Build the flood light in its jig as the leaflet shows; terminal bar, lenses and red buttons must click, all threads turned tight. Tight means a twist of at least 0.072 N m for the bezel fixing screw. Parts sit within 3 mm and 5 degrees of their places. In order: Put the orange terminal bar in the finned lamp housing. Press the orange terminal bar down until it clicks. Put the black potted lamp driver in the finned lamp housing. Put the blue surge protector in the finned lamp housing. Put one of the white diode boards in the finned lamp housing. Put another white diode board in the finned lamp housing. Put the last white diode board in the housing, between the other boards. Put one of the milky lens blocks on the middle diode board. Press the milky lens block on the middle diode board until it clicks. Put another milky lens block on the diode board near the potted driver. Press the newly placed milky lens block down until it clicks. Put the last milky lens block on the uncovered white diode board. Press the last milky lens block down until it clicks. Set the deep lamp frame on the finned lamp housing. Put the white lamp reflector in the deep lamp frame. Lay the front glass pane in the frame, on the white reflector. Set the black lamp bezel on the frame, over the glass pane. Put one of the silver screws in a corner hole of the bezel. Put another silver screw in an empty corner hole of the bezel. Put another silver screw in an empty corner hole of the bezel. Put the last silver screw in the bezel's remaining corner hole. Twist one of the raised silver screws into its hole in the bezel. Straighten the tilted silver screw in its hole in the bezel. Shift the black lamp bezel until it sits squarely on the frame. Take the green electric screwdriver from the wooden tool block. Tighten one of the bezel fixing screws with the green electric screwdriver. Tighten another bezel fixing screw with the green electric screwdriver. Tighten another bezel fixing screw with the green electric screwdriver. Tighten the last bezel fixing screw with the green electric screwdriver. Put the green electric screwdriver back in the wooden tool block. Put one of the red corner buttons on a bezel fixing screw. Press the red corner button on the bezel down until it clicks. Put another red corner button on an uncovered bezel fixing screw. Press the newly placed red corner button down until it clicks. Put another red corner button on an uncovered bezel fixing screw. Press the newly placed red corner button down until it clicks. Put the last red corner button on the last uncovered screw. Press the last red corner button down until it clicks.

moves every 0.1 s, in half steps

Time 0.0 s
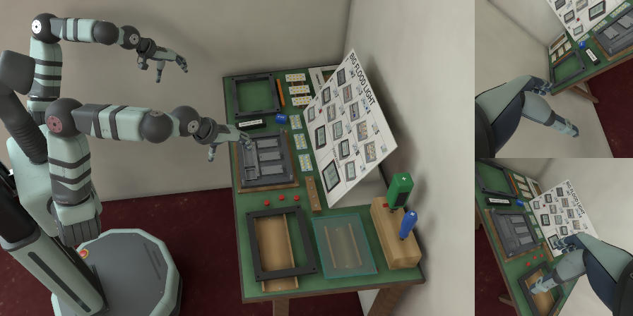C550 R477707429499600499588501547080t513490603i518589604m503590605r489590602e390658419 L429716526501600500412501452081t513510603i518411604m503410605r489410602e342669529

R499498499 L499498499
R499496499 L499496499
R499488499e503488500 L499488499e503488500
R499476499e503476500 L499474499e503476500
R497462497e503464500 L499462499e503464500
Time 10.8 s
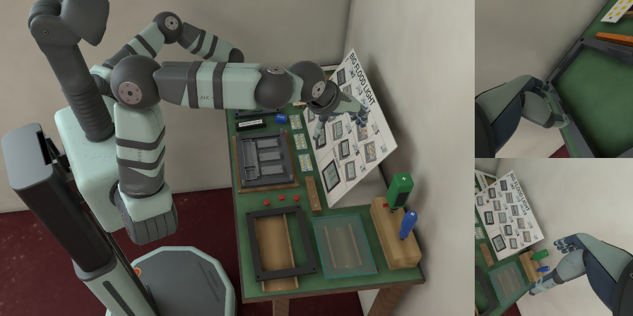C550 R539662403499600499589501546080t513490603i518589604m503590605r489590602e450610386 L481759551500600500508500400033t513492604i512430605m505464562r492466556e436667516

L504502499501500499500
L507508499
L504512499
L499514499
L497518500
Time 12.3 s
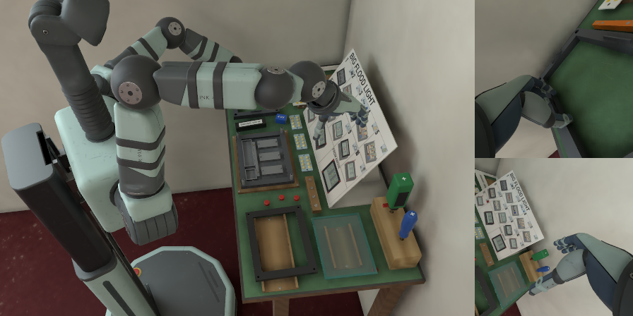C550 R539662403499600499589501546080t513490603i518589604m503590605r489590602e450610386 L480766551501600501508501400033t514492605i512430605m505464562r492466556e436672517

L482498497
L483498496t498500500
L485498498i500499500
hold
L499496499
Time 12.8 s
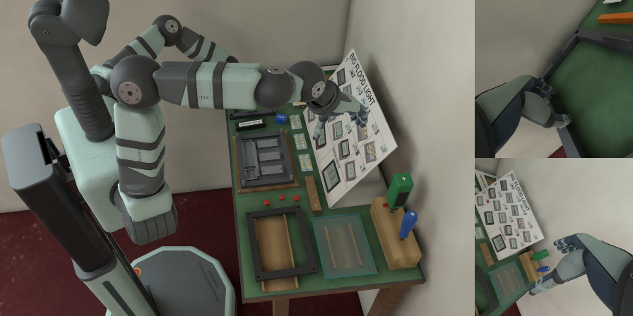C550 R539662403499600499589501546080t513490603i518589604m503590605r489590602e449610386 L477766550501600501508501400033t513492605i512429605m505464562r492466556e434671518

L503492497
L503488497
L501484499
L499484499t501500500
L499488499
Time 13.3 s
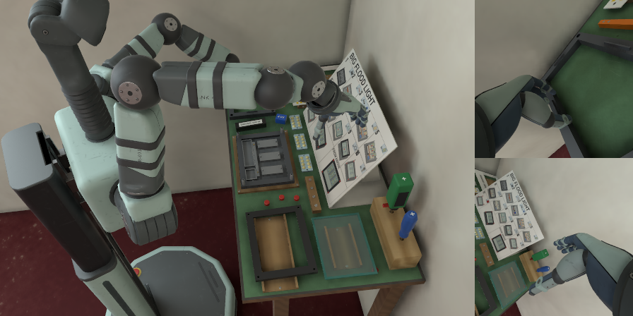C550 R539662403499600499589501546080t513490603i518589604m503590605r489590602e449610386 L477763550501600501508501400033t512492605i512429605m505464562r492466556e434669518

hold
hold
hold
L497482497
L497466497e488486505
L497460497
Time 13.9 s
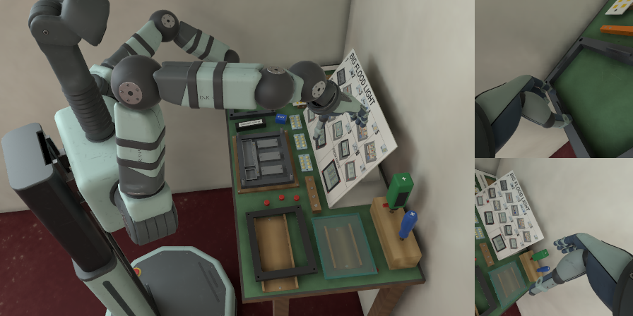C550 R539662403499600499589501546080t513490603i518589604m503590605r489590602e450610386 L477760550501600501508501400033t513492605i512429605m505464562r492466556e433667518

L496466498
L499478499
hold
hold
hold
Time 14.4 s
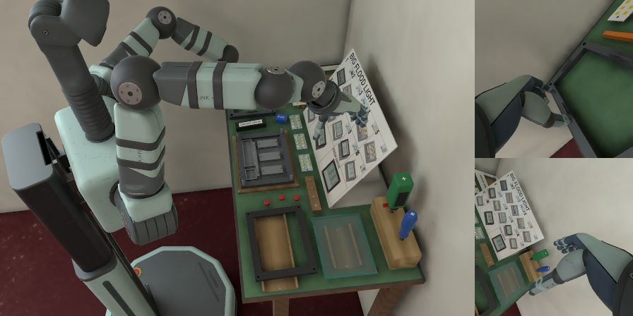C550 R539662403499600499589501546080t513490603i518589604m503590605r489590602e450610386 L477756550501600501508501400033t513492605i512429605m505464562r492466556e431665519

B501500500
B507497500
B518492499
B525489498
B523490498
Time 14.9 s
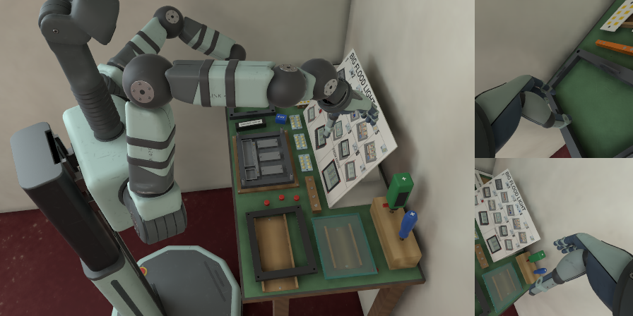C550 R545661403500600499589501546080t513490603i518589604m503590605r489590602e456610386 L483755550501600501508500400033t513492605i512429605m505464562r492466556e438665519

B512495499
hold
hold
hold
hold
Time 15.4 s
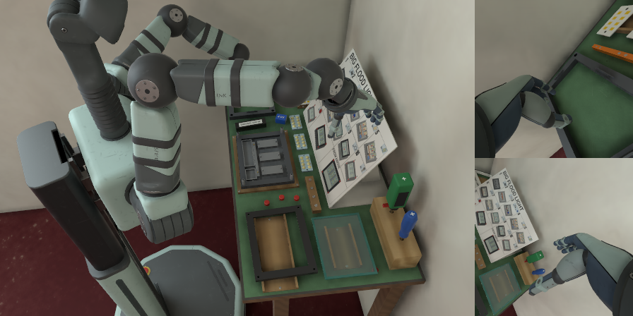C550 R547660403500600499589500546080t513490603i518589604m503590605r489590602e458610386 L486755550502600501508501400033t513492605i512429605m505464562r492466556e441664520

hold
hold
hold
hold
hold
